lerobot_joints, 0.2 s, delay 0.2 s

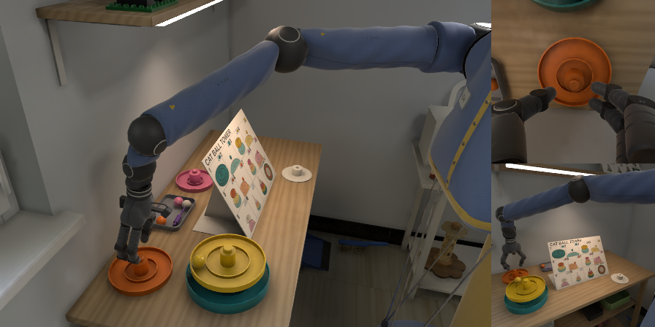R joints 93 -12 -122 45 -65 16 68, 966 196 97, 14 -2 -99, 10 99 -1, 56, tips 0 -40 177, 15 39 178, -15 38 179. Torso joints 722. Camera 584 960 827, 11 -86 -50, -99 -14 2
{"j1.pos": 93.2, "j2.pos": -12.3, "j3.pos": -121.6, "j4.pos": 45.4, "j5.pos": -65.0, "j6.pos": 16.5, "j7.pos": 68.5, "grip.pos": 37, "thumb_x.pos": 0.0, "thumb_y.pos": -39.6, "thumb_z.pos": 177.0, "index_x.pos": 15.2, "index_y.pos": 38.8, "index_z.pos": 178.0, "middle_x.pos": -15.2, "middle_y.pos": 38.3, "middle_z.pos": 178.6, "t1.pos": 722.3}

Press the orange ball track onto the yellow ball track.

{"j1.pos": 89.6, "j2.pos": -13.2, "j3.pos": -122.6, "j4.pos": 42.6, "j5.pos": -63.3, "j6.pos": 15.1, "j7.pos": 67.6, "grip.pos": 27, "thumb_x.pos": 0.0, "thumb_y.pos": -30.2, "thumb_z.pos": 176.1, "index_x.pos": 15.2, "index_y.pos": 31.2, "index_z.pos": 178.0, "middle_x.pos": -15.2, "middle_y.pos": 29.9, "middle_z.pos": 177.5, "t1.pos": 722.2}
